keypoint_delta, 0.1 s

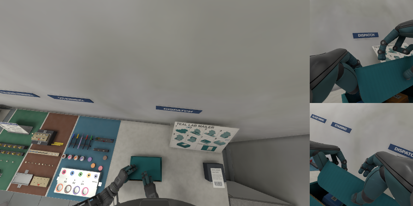R -63 826 -163, -31 74 60, -15 -66 73, 54, tips 16 12 125, 24 80 125, 6 81 125, -10 40 66. L -137 851 -118, 68 59 44, -17 71 -69, 2, tips 9 -38 123, 24 -55 124, 5 -55 124, -10 -43 56. Base. Head 0 66. Camera 966, 0 91 41, 100 0 0

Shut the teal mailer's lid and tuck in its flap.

R498506499502497505505503499t499501500i500500500m500500499r500500500 L500505496501493508499498501t502468484i497512495m500512495r500500500 B500500500
